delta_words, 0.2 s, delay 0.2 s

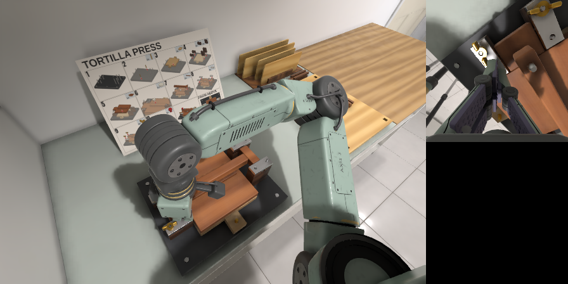R -55 465 167, -1 100 0, 2 0 100, 0. Base. Camera 1444, 2 78 63, 100 -3 0

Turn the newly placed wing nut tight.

R left 11 near 40 tipaway 0 open 1 B500500500
